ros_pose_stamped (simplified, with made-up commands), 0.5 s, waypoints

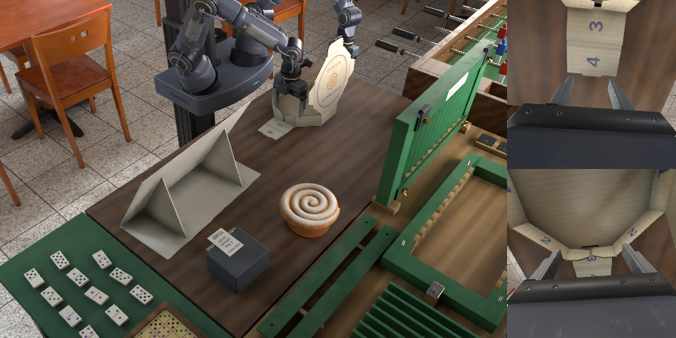R 469 -100 58, 0 0 -100, 100 0 0, 101. L 460 231 46, 1 -12 -99, -100 -2 0, 57. Base. Camera 1296 -1232 1046, -49 55 -68, 75 66 0
right_pose: {position: {x: 0.4689, y: -0.0995, z: 0.0581}, orientation: {x: 0.706, y: 0.708, z: -0.001, w: 0.002}}
right_gripper: {position: 0.1009}
left_pose: {position: {x: 0.4605, y: 0.2306, z: 0.0459}, orientation: {x: 0.711, y: -0.700, z: 0.044, w: 0.041}}
left_gripper: {position: 0.0572}
base: {forward: 0.0000, left: 0.0000, turn_left: 0.000}

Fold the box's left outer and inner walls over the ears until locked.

right_pose: {position: {x: 0.4674, y: -0.0994, z: 0.0495}, orientation: {x: 0.707, y: 0.707, z: 0.000, w: 0.002}}
right_gripper: {position: 0.1011}
left_pose: {position: {x: 0.4606, y: 0.2254, z: 0.0228}, orientation: {x: 0.707, y: -0.695, z: 0.096, w: 0.092}}
left_gripper: {position: 0.0505}
base: {forward: -0.0001, left: 0.0001, turn_left: 0.000}
